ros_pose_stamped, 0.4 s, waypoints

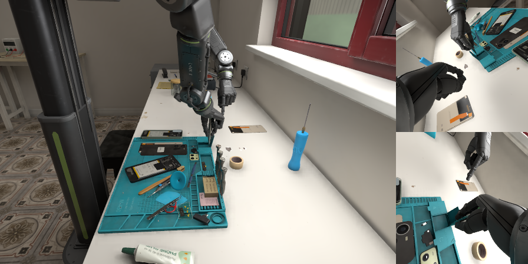R 413 -112 823, -3 0 -100, 76 65 -2, 3, tips 12 32 104, 20 47 106, 5 48 106, -8 34 52, -18 34 47. L 484 54 850, -6 0 -100, -13 99 1, 0, tips 28 -65 79, 24 -89 104, 5 -33 54, -8 -32 49, -18 -31 46. Base. Camera 324 -808 1180, 6 89 -45, 100 -6 2
right_pose: {position: {x: 0.4131, y: -0.1124, z: 0.8226}, orientation: {x: -0.415, y: -0.910, z: 0.004, w: 0.015}}
right_gripper: {position: 0.0029}
right_thumb: {thumb_x: 0.0121, thumb_y: 0.0319, thumb_z: 0.1044}
right_index: {index_x: 0.0201, index_y: 0.0467, index_z: 0.1056}
right_middle: {middle_x: 0.0055, middle_y: 0.0481, middle_z: 0.1056}
right_ring: {ring_x: -0.0079, ring_y: 0.0345, ring_z: 0.0517}
right_little: {little_x: -0.0182, little_y: 0.0335, little_z: 0.0467}
left_pose: {position: {x: 0.4840, y: 0.0536, z: 0.8503}, orientation: {x: 0.063, y: -0.998, z: -0.003, w: 0.028}}
left_gripper: {position: 0.0000}
left_thumb: {thumb_x: 0.0277, thumb_y: -0.0652, thumb_z: 0.0791}
left_index: {index_x: 0.0236, index_y: -0.0892, index_z: 0.1042}
left_middle: {middle_x: 0.0046, middle_y: -0.0334, middle_z: 0.0537}
left_ring: {ring_x: -0.0079, ring_y: -0.0317, ring_z: 0.0494}
left_little: {little_x: -0.0182, little_y: -0.0313, little_z: 0.0462}
base: {forward: 0.0000, left: 0.0000, turn_left: 0.000}

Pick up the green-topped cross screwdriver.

right_pose: {position: {x: 0.4093, y: -0.1093, z: 0.8223}, orientation: {x: -0.415, y: -0.909, z: 0.004, w: 0.015}}
right_gripper: {position: 0.0000}
right_thumb: {thumb_x: 0.0124, thumb_y: 0.0361, thumb_z: 0.1032}
right_index: {index_x: 0.0202, index_y: 0.0448, index_z: 0.1055}
right_middle: {middle_x: 0.0054, middle_y: 0.0464, middle_z: 0.1049}
right_ring: {ring_x: -0.0080, ring_y: 0.0345, ring_z: 0.0516}
right_little: {little_x: -0.0180, little_y: 0.0336, little_z: 0.0467}
left_pose: {position: {x: 0.4838, y: 0.0537, z: 0.8505}, orientation: {x: 0.063, y: -0.998, z: -0.003, w: 0.028}}
left_thumb: {thumb_x: 0.0277, thumb_y: -0.0653, thumb_z: 0.0789}
left_index: {index_x: 0.0240, index_y: -0.0923, index_z: 0.1023}
left_middle: {middle_x: 0.0046, middle_y: -0.0334, middle_z: 0.0536}
left_ring: {ring_x: -0.0079, ring_y: -0.0318, ring_z: 0.0493}
left_little: {little_x: -0.0181, little_y: -0.0313, little_z: 0.0461}
base: {forward: 0.0000, left: -0.0001, turn_left: 0.000}
